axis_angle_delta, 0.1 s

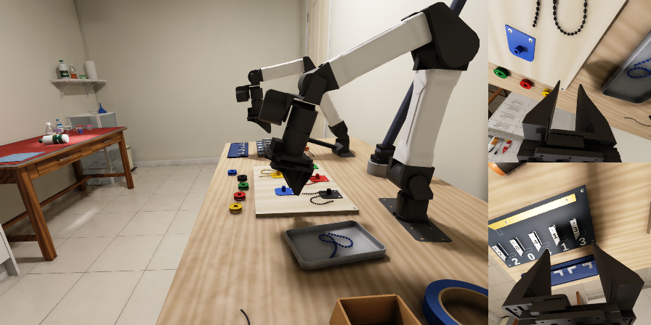R 397 -297 916, -7 5 -100, 2 100 5, 75. L 331 290 875, 31 -3 -95, -28 95 -12, 33. Camera 386 863 1127, 12 -95 -30, -99 -10 -5

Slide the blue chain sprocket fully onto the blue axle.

right position: 0.0 0.0 0.0
left position: 1.8 -2.6 0.0; rotation: 0.05 -0.20 -0.98 8.0
